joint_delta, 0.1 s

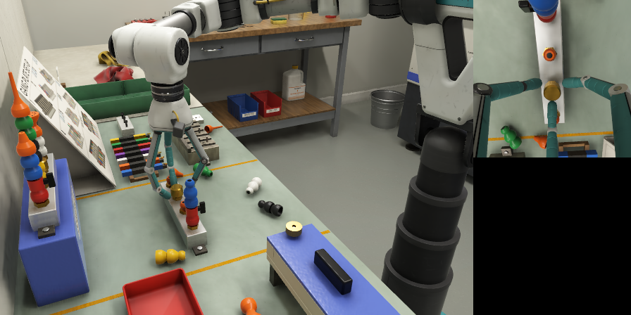R joints 79 50 -84 89 -98 87 -101, 551 -236 55, 0 0 -100, 76 -65 0, 35, tips 0 -24 199, 21 12 199, -20 12 199. Torso joints 394. Base. Camera 796 452 510, -44 -77 -47, -87 50 -1

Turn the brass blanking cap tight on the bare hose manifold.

R509502486499508491079501t500500500i500499500m500500500 B500500500
